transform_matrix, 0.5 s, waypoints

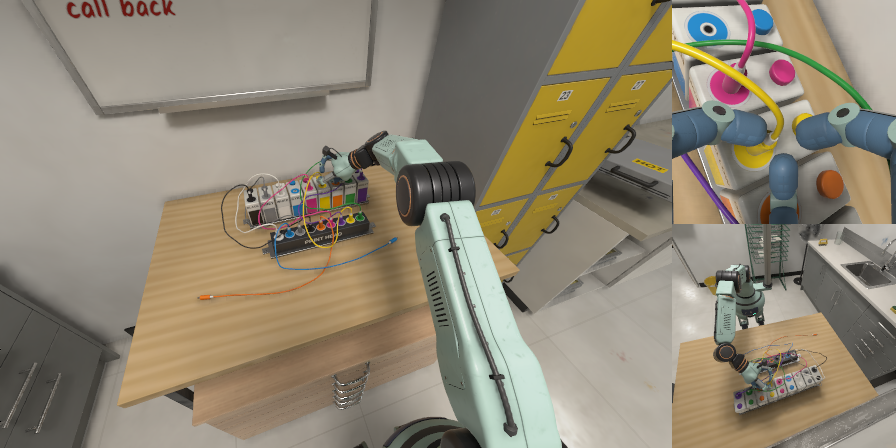R 782 -9 144, 56 56 -61, 72 -70 1, 20, tips 0 -20 133, 15 8 131, -15 8 131. Base. Camera 49 184 647, 68 -23 -70, -32 -95 0
matrix: 0.419 0.716 0.558 0.782 0.441 -0.698 0.564 -0.009 0.794 0.010 -0.608 0.144; gripper: 0.020; thumb: 0.000 -0.020 0.133; index: 0.015 0.008 0.131; middle: -0.015 0.008 0.131
base: 0.000 0.000 0.000

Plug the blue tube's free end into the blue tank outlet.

matrix: 0.458 0.708 0.537 0.725 0.547 -0.701 0.458 -0.054 0.701 0.083 -0.708 0.216; gripper: 0.030; thumb: 0.000 -0.023 0.133; index: 0.020 0.012 0.133; middle: -0.019 0.011 0.132
